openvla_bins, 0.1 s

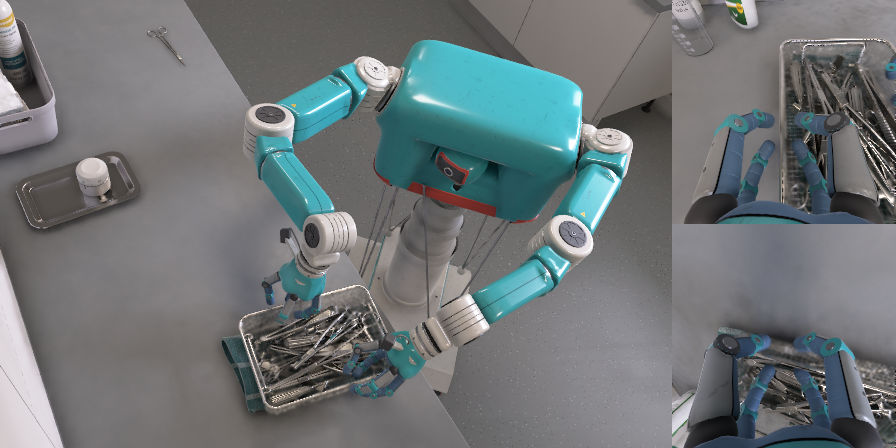R -94 155 1215, -39 65 65, 89 45 7, 41, tips 0 -29 122, 24 0 123, 0 25 122, -24 0 122. L 38 274 1143, -81 53 25, -58 -79 -21, 36, tips 0 25 123, 23 0 123, 0 -24 123, -22 0 123. Camera 2030, 13 -59 -80

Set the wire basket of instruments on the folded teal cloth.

128 127 127 128 128 128 74 128 128 128 128 128 128 128 128 128 128 128 128 128 127 127 128 128 127 74 128 128 128 128 128 128 128 128 128 128 128 128
